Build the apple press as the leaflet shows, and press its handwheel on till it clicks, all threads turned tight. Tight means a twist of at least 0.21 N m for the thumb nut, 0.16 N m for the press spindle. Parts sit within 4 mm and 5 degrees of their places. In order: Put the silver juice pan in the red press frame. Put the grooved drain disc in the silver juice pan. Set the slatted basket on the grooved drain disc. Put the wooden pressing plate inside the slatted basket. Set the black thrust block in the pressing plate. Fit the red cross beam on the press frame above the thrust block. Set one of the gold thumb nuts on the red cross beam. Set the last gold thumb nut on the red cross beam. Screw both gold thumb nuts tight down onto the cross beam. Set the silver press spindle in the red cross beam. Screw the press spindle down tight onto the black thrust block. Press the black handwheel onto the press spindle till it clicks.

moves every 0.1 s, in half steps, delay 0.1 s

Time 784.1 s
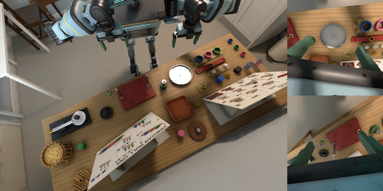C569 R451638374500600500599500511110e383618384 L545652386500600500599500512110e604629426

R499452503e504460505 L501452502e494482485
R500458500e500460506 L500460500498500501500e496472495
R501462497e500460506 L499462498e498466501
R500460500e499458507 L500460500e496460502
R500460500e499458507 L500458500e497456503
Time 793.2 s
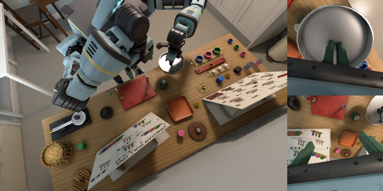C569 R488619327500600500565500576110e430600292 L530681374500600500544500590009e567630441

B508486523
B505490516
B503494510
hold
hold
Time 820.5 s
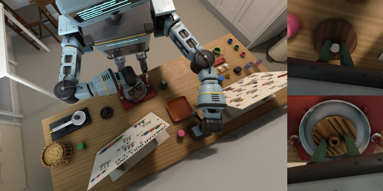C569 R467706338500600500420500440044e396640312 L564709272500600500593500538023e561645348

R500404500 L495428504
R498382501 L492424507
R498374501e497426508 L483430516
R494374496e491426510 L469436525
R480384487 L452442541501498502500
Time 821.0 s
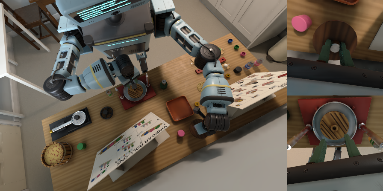C569 R467678338500600500420500440044e395624313 L562691273500600500593500537023e566637350

R460402471500504500500 L432450556501496502500e540472534
R432438450500522500500 L416470571e538482536
R411468435500538500500 L409482578503496501500e529488529
R402494428500548500500 L415486571501494502500
R396512425501552502500 L428492562501494502500
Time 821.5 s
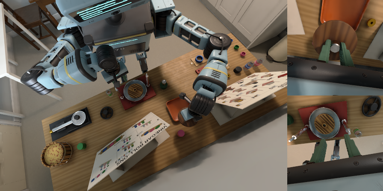C569 R453656328501600499412500453044e378614316 L543680290501600499592500540023e575631359

R398516423501554502500 L448494543
R398516425500554500500 L467496526503498501500
R398516425500556500500e419514539 L486500512
R398514423498556501500
R398512425498554501500 L500500500
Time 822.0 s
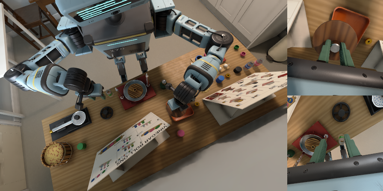C569 R424660307501600500400501504044e351620325 L531678300500600500590500543023e577631361

R396512425501554502500
R396516425501554502500
R398516423498554501500
R398514423498554501500e476506521
R398514423500556500500e483504516
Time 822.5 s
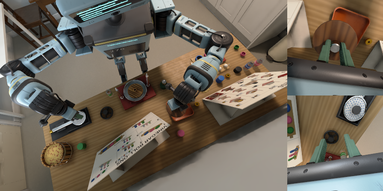C569 R395664287501600500415500553044e337625334 L531678300500600500590500543023e577631361

R398514423498556501500e493504505
R398516423499554503500
R400514424498554501500
R406516428500550500500
R419514438500542500500
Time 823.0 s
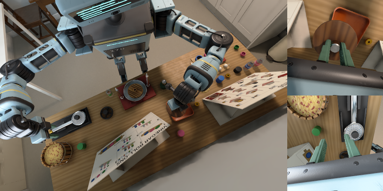C569 R363668264501600500459500591044e337627334 L531679300500600500590500543023e577631361

R439514451499530503500
R466522469499514503500
R490524485498502501500
R498516494
hold
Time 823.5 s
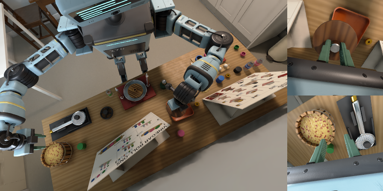C569 R351673255500600500476500597044e341629330 L531679300500600500590500543023e577631361

hold
hold
hold
hold
R502498499
hold
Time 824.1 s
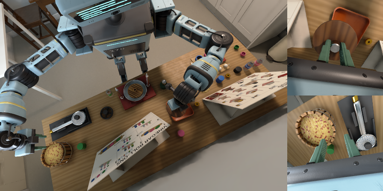C569 R351674255500600500476500597044e340629331 L531679300500600500590500543023e577631361

hold
R491526495500498500486
R485554491
R489570494500498500500
R496570500
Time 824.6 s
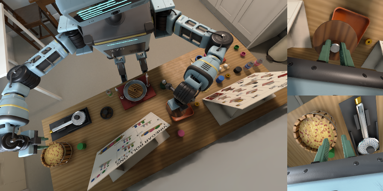C569 R349683254500600500474500597030e341633330 L531679300500600500590500543023e577631361

R498556501
R500538500
R500518500
R500506500
R500500500
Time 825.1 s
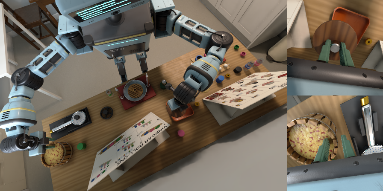C569 R349692254500600500474500597030e340636330 L531679300500600500590500543023e577631361

hold
R500500500500500500470
hold
hold
hold
R500494500
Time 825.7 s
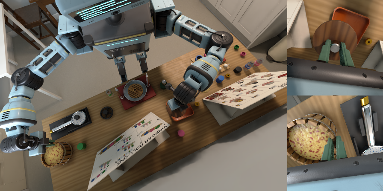C569 R349692254500600500474500597008e340636330 L531679300500600500590500543023e577631361

R500474500
R502446499
R506422500e502462499
R512414502
R517416506
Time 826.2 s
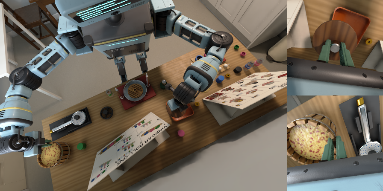C569 R350681254499600502474498597008e342630330 L531679300500600500590500543023e577631361

R529426508
R544440512497494499500
R558452515497486499500
R570468519497470497500
R580478522495454498500
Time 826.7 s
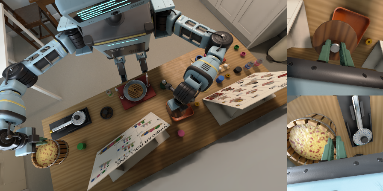C569 R359667257499600502469498595008e342625330 L531679300500600500590500543023e577631361

R587488523496446500500
R588492525497446499500
R590494526498444496500
R589494527497444497500e515494490
R589494527497444497500e520492485
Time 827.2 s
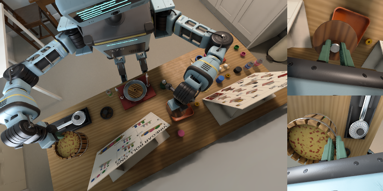C569 R383664263499600501428499569008e345625328 L531679300500600500590500543023e577631361

R588494525498446496500e526494485
R588494525498446496500e531496481
R588494525497446497500e534496482
R589494527498446496500e537498481
R589492527498444496500e540496482
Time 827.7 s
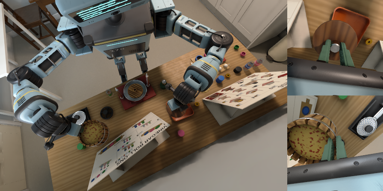C569 R409664271499600500401499517008e356623321 L531679300500600500590500543023e577631361

R589496527499444498500e546496479
R589494527499446498500e550496480
R589494527500446496500e553502483
R588492525500446496500e554496485
R586496526500446496500e559498485
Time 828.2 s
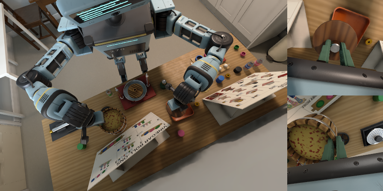C569 R432664277499600500405498468008e368623317 L531678300500600500590500543023e577631361

R589498527501444497500e564498487
R589494529501444497500
R586492532502446495500
R578496544503446497500
R570494556503444497500
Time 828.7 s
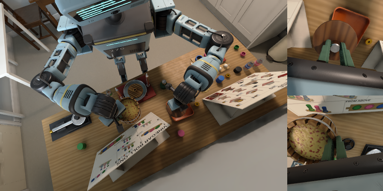C569 R458664285500600499439499421008e390622313 L531679300500600500590500543023e577630361

R554494569501446497500
R538494582501446497500
R519494589504444498500
R506498590504446498500
R501510588504450498500
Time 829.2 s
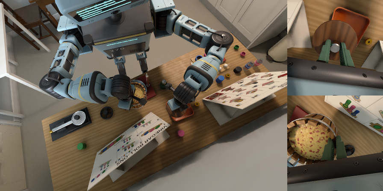C569 R469664303500600498483498401008e394622313 L531679300500600500590500543023e577630361

R498524581504458500500
R498546564504474500500e503524497
R498562542e503530497
R498558522e501528497
R499536507
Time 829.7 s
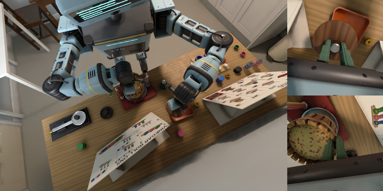C569 R470675322501600498515498401008e394628312 L531679300500600500590500543023e577631361

R499516503
hold
hold
R499494503505500502500
hold
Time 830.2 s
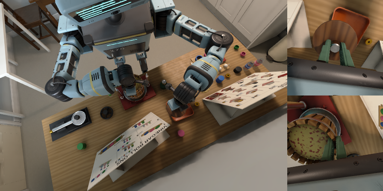C569 R469681323501600499514499401008e393631312 L531679300500600500590500543023e577630361

R500496500
hold
R500500500
R500502500504500500500
R500504500
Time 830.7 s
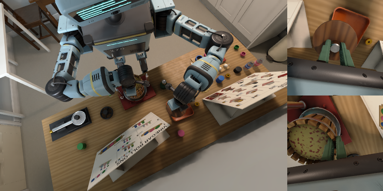C569 R470682323500600500514500401008e394631312 L531679300500600500590500543023e577630361

R498504501
R498506501
R501506502504500500500
R501504502
R501504502
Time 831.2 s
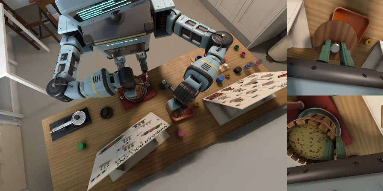C569 R470684323501600501514500401008e393633312 L531679300500600500590500543023e577630361

R498504501
R498504501
R499504503
R501506502
R501506502
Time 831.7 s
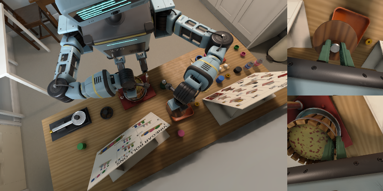C569 R470687323500600501514501401008e394634312 L531679300500600500590500543023e577630361

R499506503
R499506503
hold
hold
R500494500503500501500
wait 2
